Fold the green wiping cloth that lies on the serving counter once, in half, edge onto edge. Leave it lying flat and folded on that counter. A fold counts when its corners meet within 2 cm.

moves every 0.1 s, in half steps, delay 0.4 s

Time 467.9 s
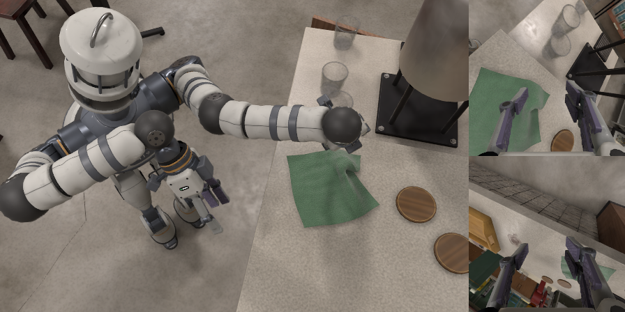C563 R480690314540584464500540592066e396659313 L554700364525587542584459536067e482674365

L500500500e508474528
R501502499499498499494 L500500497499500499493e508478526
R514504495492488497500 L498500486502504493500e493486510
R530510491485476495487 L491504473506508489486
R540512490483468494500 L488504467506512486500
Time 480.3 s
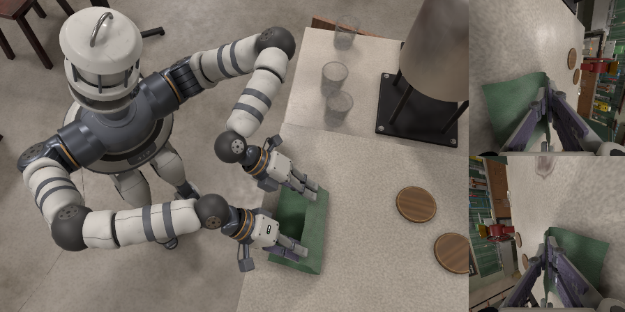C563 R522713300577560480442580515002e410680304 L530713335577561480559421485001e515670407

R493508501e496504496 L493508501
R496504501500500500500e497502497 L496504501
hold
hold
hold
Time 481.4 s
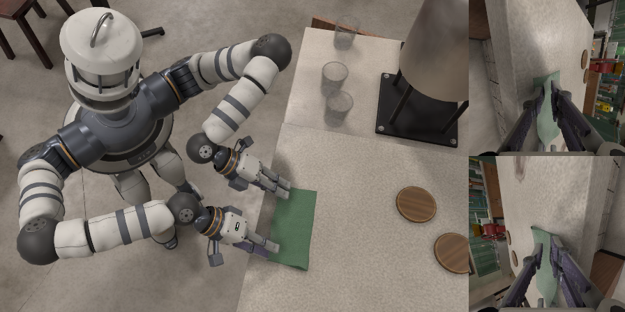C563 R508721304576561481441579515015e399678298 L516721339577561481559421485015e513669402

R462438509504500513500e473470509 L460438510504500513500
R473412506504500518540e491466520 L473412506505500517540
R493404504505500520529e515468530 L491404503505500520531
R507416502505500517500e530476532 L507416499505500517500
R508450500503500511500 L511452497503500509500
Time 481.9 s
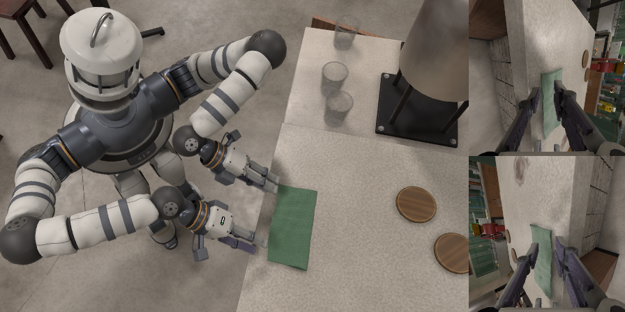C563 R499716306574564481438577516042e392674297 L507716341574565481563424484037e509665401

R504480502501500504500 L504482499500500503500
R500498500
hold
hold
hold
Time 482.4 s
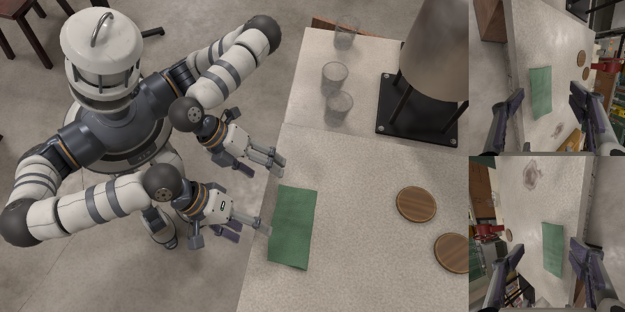C563 R497696306565575483428567518080e395667303 L506696342565575483572433481080e506660407

hold
hold
hold
hold
hold
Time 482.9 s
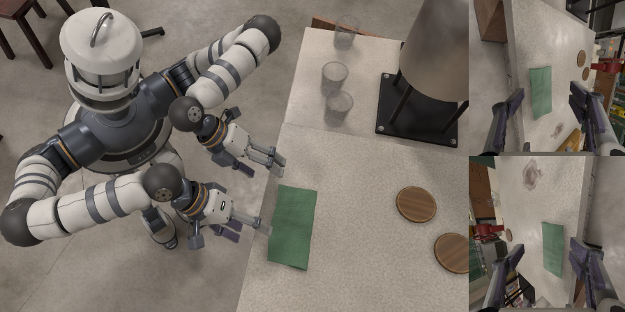C563 R497696306565574483428567519080e395667304 L506696342565574483572433482080e507660407

hold
hold
hold
hold
hold
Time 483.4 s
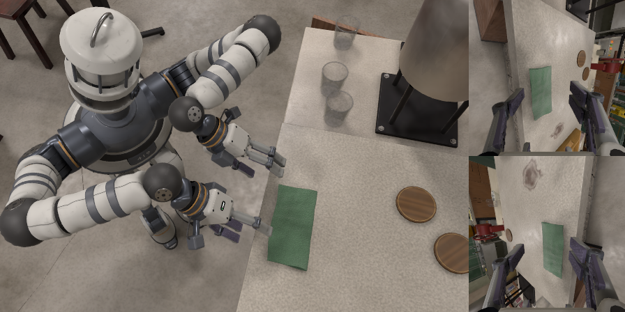C563 R497696306565574483428567519080e395667304 L506696342565574483572433482080e507660407

done
